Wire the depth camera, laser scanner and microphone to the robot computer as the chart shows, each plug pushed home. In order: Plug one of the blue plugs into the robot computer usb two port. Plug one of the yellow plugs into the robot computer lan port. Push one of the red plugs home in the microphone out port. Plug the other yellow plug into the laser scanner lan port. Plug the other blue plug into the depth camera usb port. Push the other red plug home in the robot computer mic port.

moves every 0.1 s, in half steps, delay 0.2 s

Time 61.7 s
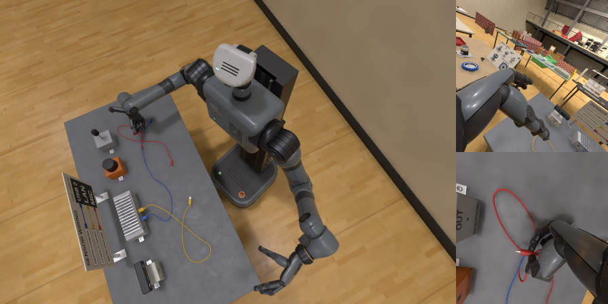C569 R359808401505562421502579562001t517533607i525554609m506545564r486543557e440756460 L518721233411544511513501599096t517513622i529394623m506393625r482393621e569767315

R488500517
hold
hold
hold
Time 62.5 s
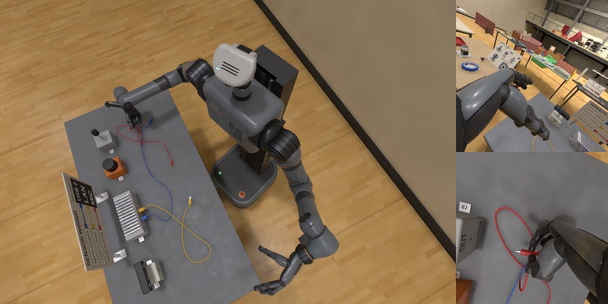C569 R353808408506562422499579562001t517533607i525554609m506545564r486543557e437754460 L518721233411544511513501599096t517513622i529394623m506393625r482393621e569767315

R442506470500504503500
R443506472t501505498i500495497
R454504478498504501500t501506498
R469502484t501507498i499493496
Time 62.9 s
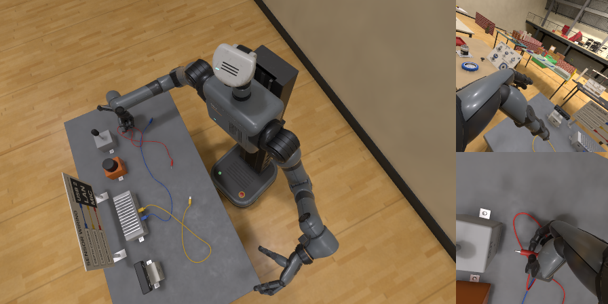C569 R341810402503561421500579561001t517533607i525554609m506545564r486543557e429755453 L518721233411544511513501599096t517513622i529394623m506393625r482393621e569767315

R486500493501502502500t502508497i500493495m500500499
Rt502505498i500495497
Rt502504498i500496497
hold
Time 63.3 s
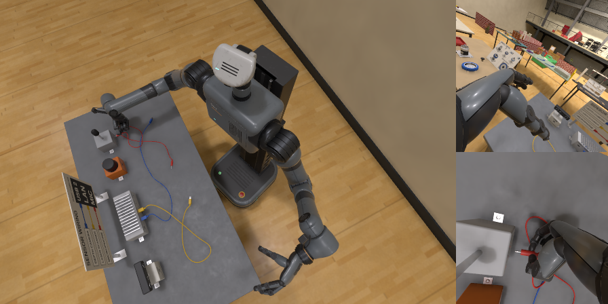C569 R335810399502561421500579561000t517533607i525554609m506545564r486543557e422754448 L518721233411544511513501599096t517513622i529394623m506393625r482393621e569767315

R499502498m500499501
R495504497
R491506495
R488504495
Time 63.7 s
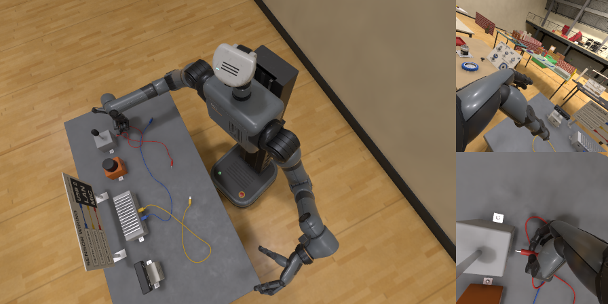C569 R335810399502561421500579561000t517533607i525554609m506545564r486543557e423754448 L518721233411544511513501599096t517513622i529394623m506393625r482393621e569767315

R486500493500502500500
R488498492
R491498495
R493496495t501504499
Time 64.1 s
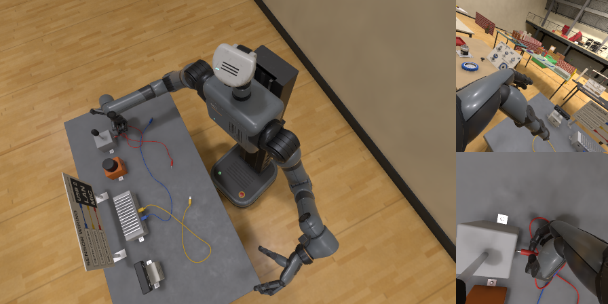C569 R333811398501561421501579561000t517533607i525554609m506544564r486543557e420754446 L518721233411544511513501599096t517513622i529394623m506393625r482393621e569767315

Rt501505499i499494497
Rt502506498
Rt502507498i499492496m500501499
Rt502507497i499491495
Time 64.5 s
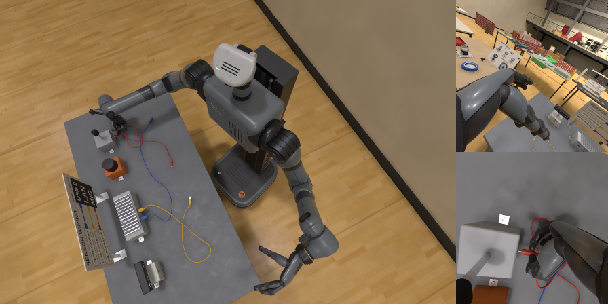C569 R332810398501561421501579561000t517533607i525555609m506544564r486543557e419754445 L518721233411544511513501599096t517513622i529394623m506393625r482393621e569767315

Rt502508496i499491494
R496498498
R494498499
R493498498t503508497
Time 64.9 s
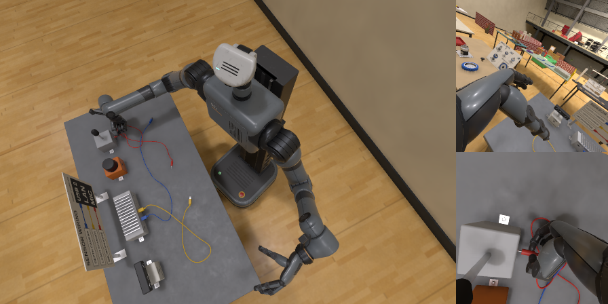C569 R332810398501561421501579561000t516534607i525555609m506545563r486543557e419754445 L518721233411544511513501599096t517513622i529394623m506393625r482393621e569767315

R493500495
R493504495
R495504494
R495500494
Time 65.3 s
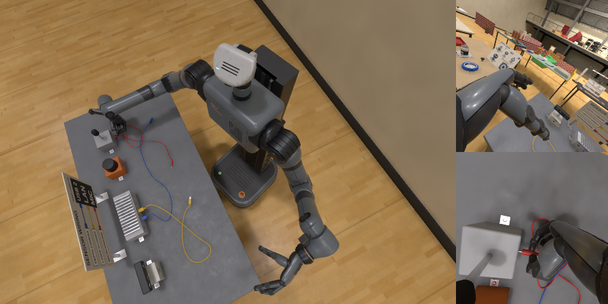C569 R331811397501561421501579561000t516534607i525555609m506545563r486543557e419753445 L518721233411544511513501599096t517513622i529394623m506393625r482393621e569767315

R495496497
hold
hold
R495498497
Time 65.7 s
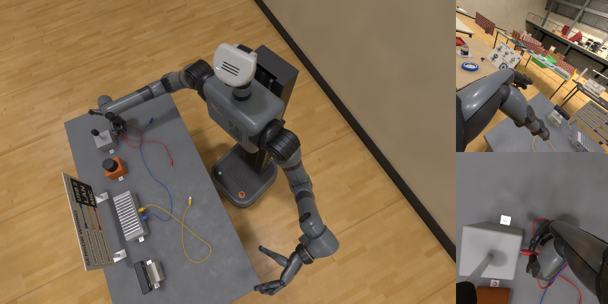C569 R331811397501561421501579561000t516534607i525554609m506545563r486543557e418753444 L518721233411544511513501599096t517513622i529394623m506393625r482393621e569767315

hold
Rt503506498i500493496
R497500500t501502499i500498499
R498504501t500499500i500501500e499494506
Rt500499500
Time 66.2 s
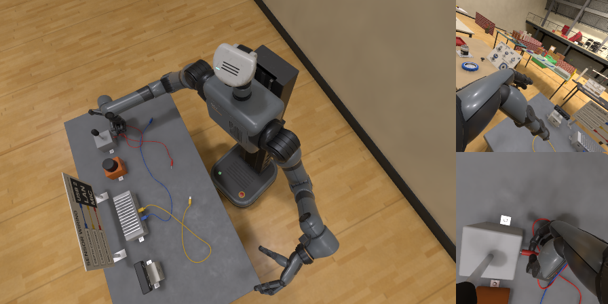C569 R331811397501561421501579561000t516534607i525554609m506545563r486543557e418753444 L518721233411544511513501599096t517513622i529394623m506393625r482393621e569767315

R501502502t500498500i500502500
R507500502t500497500i500503500
R511500504t501494500i501507500m500499502r500499501
R514498507i501507500m500499505r500499505
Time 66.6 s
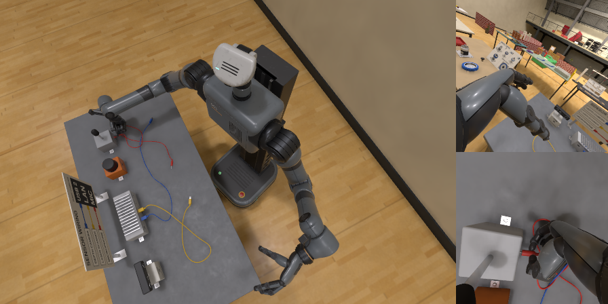C569 R331811398501561421501579561002t516532607i525556609m506545563r486543557e418753445 L518721233411544511513501599096t517513622i529394623m506393625r482393621e569767315

R514498507t501498500m500500506r500497507
Rt501502500m500500506r500498507
Rt501502501m500500506r500499505
R502500499m500499505
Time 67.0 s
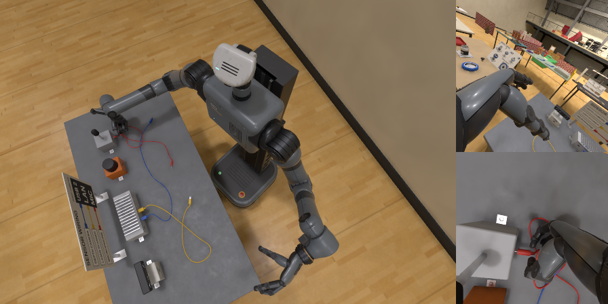C569 R333811399501561421501579561011t516527607i525563609m506544568r487541561e421753447 L518721233411544511513501599096t517513622i529394623m506393625r482393621e569767315

hold
Rr500500501
Rt500502500i500497500m500500501
Rt500504500i500495500
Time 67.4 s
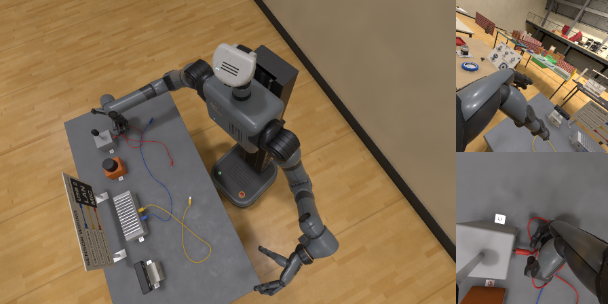C569 R334811399501561421501579561009t517529608i525564609m506544574r487540566e421753447 L518721233411544511513501599096t517513622i529394623m506393625r482393621e569767315

hold
Rt500503500i500495500
Rt500502500i500495500
Rt500503500i500495500
Rt500503500i500495500
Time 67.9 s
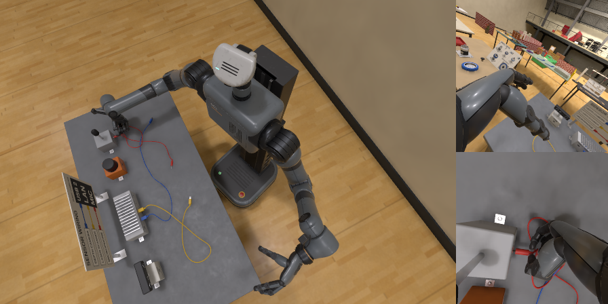C569 R334811399501561421501579561002t517532608i525558609m506544575r487540567e421753447 L518721233411544511513501599096t517513622i529394623m506393625r482393621e569767315

Rt500504500i500495500
Rt500500499i500499500
Rt501507497i500493496m500500499r500500499
Rt502514493i499487491m500500497r500500497
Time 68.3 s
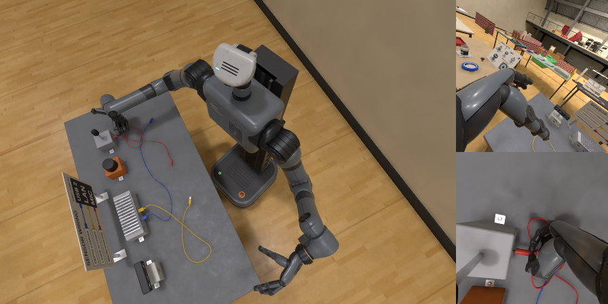C569 R334811399501561421501579561000t517535608i524553610m506544575r487540567e421753447 L518721233411544511513501599096t517513622i529394623m506393625r482393621e569767315

Rt503518490i499484488
Rm500500497r500500497
R495498497i499483487m500500497r500500497
R489496493t503515492m500500497r500500497
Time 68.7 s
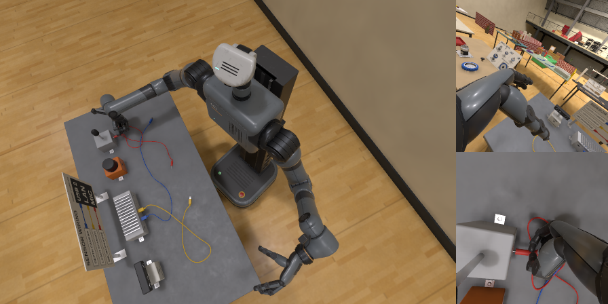C569 R334811399501561421501579561000t517538607i524553610m506544573r487540564e421753447 L518721233411544511513501599096t517513622i529394623m506393625r482393621e569767315

R485496491m500500497r500500497
R481494490m500500497r500500497
R481490490
R481486490m500500497r500501498
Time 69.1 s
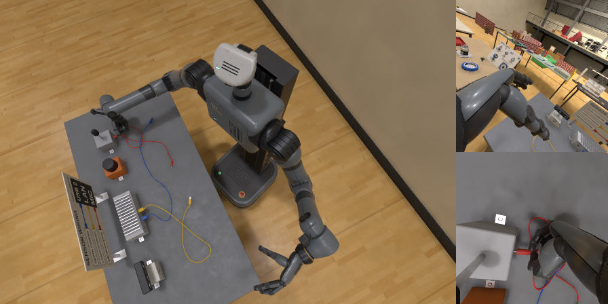C569 R333812398502561421502579561000t515539606i524553610m506544569r487540561e420753446 L518721233411544511513502599096t517513622i529394623m506393625r482393621e569767315

R480488491 L497502497
R481494492498498504500
R481498490m500501498r500501499
R483502488 L497502497
